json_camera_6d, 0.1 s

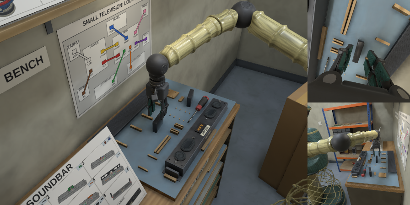R 16 39 1208, 1 79 62, -90 -26 35, 42. Base. Camera 897, -1 -78 -62
{"arm": {"position": [0.016, 0.039, 1.208], "rotation": [-0.431, 0.562, -0.705, -0.902, -0.259, 0.345], "gripper": 0.042}, "base": [0.000, 0.000, 0.000]}

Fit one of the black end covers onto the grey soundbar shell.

{"arm": {"position": [0.018, 0.045, 1.213], "rotation": [-0.432, 0.562, -0.706, -0.902, -0.260, 0.345], "gripper": 0.031}, "base": [0.000, 0.000, 0.000]}
